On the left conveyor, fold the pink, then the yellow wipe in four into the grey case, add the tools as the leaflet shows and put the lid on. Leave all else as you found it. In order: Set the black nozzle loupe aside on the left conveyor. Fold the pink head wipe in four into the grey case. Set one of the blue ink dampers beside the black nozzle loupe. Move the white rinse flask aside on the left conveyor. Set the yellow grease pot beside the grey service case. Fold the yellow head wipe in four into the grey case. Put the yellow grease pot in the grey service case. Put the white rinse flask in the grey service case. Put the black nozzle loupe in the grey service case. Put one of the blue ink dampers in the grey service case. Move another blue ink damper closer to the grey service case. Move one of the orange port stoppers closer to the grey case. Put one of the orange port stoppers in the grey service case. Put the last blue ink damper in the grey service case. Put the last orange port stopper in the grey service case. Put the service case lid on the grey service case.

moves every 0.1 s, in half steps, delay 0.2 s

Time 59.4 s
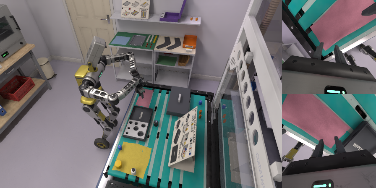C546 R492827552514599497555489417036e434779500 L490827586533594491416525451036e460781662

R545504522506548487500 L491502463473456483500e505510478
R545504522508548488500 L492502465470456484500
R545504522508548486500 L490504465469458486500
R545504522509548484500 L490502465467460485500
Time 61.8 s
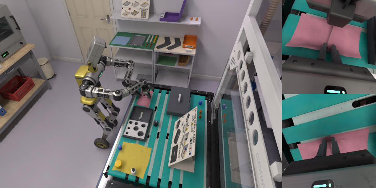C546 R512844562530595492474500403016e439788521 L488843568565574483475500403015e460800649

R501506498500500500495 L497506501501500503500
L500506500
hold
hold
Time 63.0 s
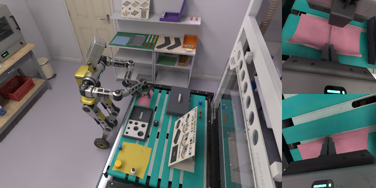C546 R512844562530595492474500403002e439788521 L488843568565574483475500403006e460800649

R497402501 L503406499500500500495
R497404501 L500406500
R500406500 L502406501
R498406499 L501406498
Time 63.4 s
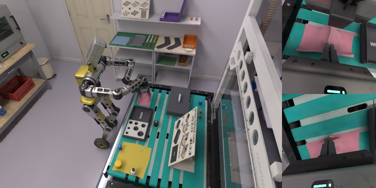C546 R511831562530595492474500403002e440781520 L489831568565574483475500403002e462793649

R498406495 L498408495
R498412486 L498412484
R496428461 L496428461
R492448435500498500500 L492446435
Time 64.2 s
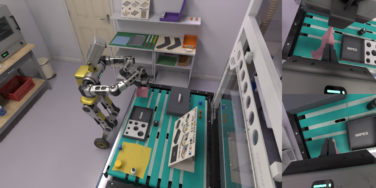C546 R510799549530595492475500403002e437765512 L487799555565575484475500403002e463776633

R488510411 L488510411
R489514418 L490514416
R490518430 L491516428
R493518444 L493518444
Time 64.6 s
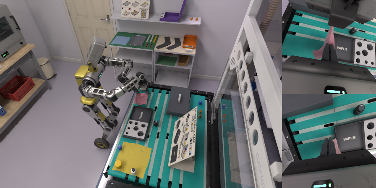C546 R507800530530595492475500403002e432767498 L485800535565575484476500403002e459774614

R497512468 L497512468
R500504489
hold
R499500502500498500500
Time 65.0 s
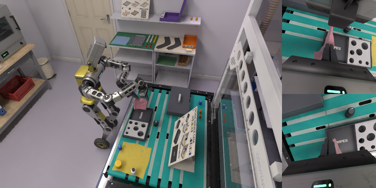C546 R506803518530595492475500403002e428770490 L483803523565574484475500403002e454775603

R500500500 L500500500500498500500
hold
L500500500
hold
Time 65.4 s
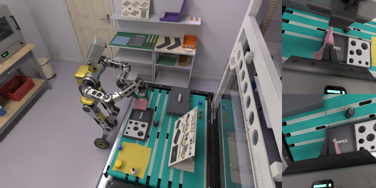C546 R506803518530595492476500403002e427770490 L484803523565574484476500403002e454775603

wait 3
R500530500 L500530500499516497500
R499558497 L499560497498530495500
R497570483 L498570486496536494500
R493562468 L493562468496538494500
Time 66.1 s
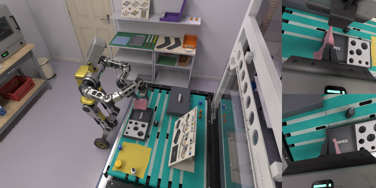C546 R506805518530595493476500403002e427771489 L483805523565574481472500404002e455776604

R487556457 L487556457497538492500
R487552450 L487552452496536494500
R488550449 L487550450496536494500
R487548450 L488548449496538494500
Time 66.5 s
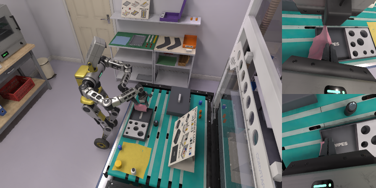C546 R504819512530595493476500403002e424778484 L482819517561570462447500415002e457784610

R486550450 L486548448495538496500
R486550448 L486548450493536497500
R487548450 L487548452493534497500
R488542455 L489544456494532495500
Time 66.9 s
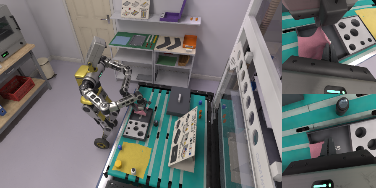C546 R502829501530595493476500403002e418783478 L480829506551566445426501433002e456791608

R491534461 L491534463495528496500
R493524468500500500516 L492524470496522498516
R497514483 L495514482
R498506495
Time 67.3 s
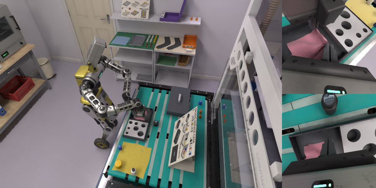C546 R499838491530595493476500403002e414787474 L477838497538562432412501452002e453796606

L500502500
hold
hold
R500464500 L497460501
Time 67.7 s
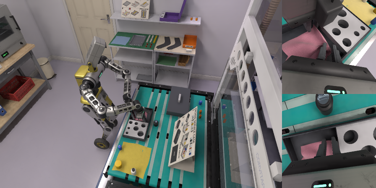C546 R499840489530595493476500403018e413787474 L476840494535561429410500456018e452797605

R503428499 L490418502e516448509
R504412500 L471402506
R506416501 L452414513
R510416498 L440424517
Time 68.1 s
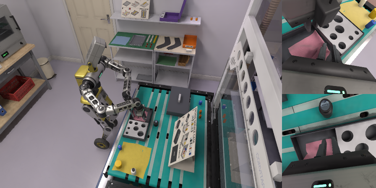C546 R499831489530595493476500403018e413784473 L475829495535561429410500456018e454792605

R512420497 L438430516
R507450499 L458456510
R503484499
hold
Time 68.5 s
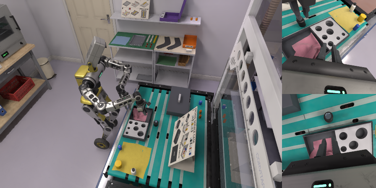C546 R501813488530595493476500403018e416777475 L462813498535561429410500456018e456783608

hold
R468502518 L514502546506490507500
R437504537500496500500 L530506593511476514500
R423502544500494500500 L538506616513470515500
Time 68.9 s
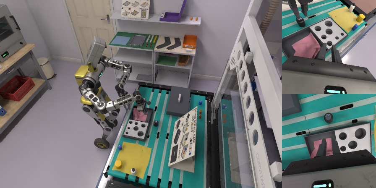C546 R501813489530595493476500403018e416776476 L462813499535562430411500455018e456782608

R422504546500494500500e453498468 L536506615514470513500e522484572
R421506543 L538506614514468513500
R421504543501496503500 L538506616513466510500
R422504546501494503500 L538506616511466509500
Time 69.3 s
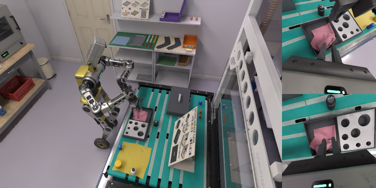C546 R484814498531595493480500402018e407777469 L470814523542572444422496437018e462781622

R427504544501494503500 L538506616512466508500
R454504525 L538506616512466508500
R483502508 L535504608511468505500e497486565
R499502502500500500500 L521504569507478503500
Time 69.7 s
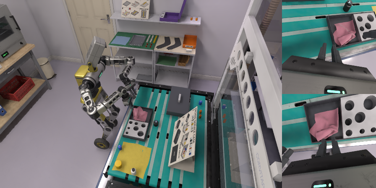C546 R469814507531595495484500401018e399777464 L477815548548579462440498420018e464779637

L508502526
hold
hold
R539514502503504512516
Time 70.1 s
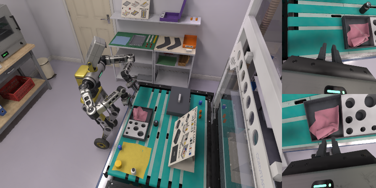C546 R468815507531595495484500401018e398777464 L481816559551581471451500413018e463778646

R577528504506506525500
R592538506507508532500
R589536507506508529500
R581534506504506524500
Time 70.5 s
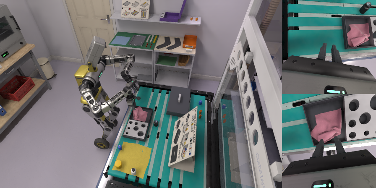C546 R479818508519598497481501402034e407778468 L481816559551581471451500413018e463777646

R577536504502506519500
R566546504501504512500
R549560503500502504500
R530566501
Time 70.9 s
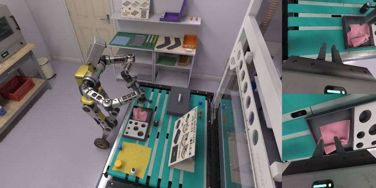C546 R496826509501600500475500403034e425779485 L481816559551581471451500413018e463777646

R515558500
R504548500
R500536500
R501524498500500500500
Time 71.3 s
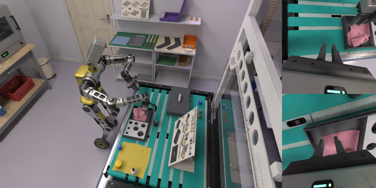C546 R501839509500600500475500403034e431784494 L481816559551581471451500413018e463777646

R503510497
R503506499500500500490
R498506499
R496506500500500500490
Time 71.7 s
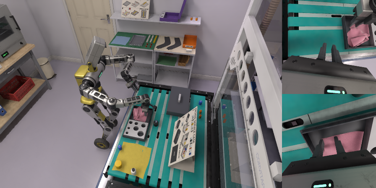C546 R501842509500600500475500403034e431786495 L481816559551581471451500413018e463777646

R498506499500500500490
R500506500502500501490
R500506500502500501493
R498506499500500500494
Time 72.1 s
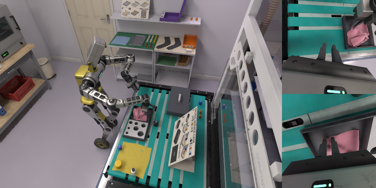C546 R501842509501600500475500403013e431786494 L481816559551581471451500413018e463778646

R500506500
R502506501499500502495
hold
R500506500
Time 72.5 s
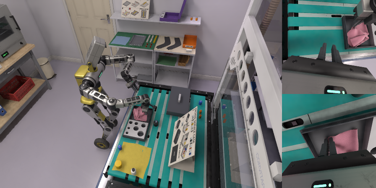C546 R501842509501600500475500403002e430786494 L481816559551581471451500413018e463778646

hold
hold
R497484492501500498500
R495462487500500496500
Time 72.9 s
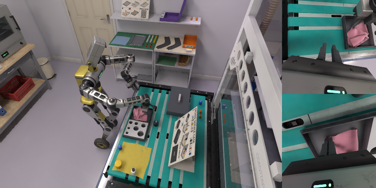C546 R501842509500600500475500403002e431786495 L481816559551581471451500413018e463778646

R492448479
R489450475499500497500
R489458471500500496500
R487462466498500495500
